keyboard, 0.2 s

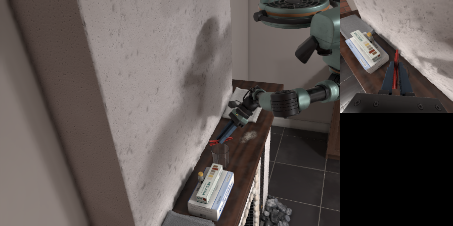R 106 941 1205, -69 69 -23, -32 0 95, 12. Camera 1096, -6 54 84, 99 12 0

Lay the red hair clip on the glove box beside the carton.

> a4 r3 s37 q8 x3
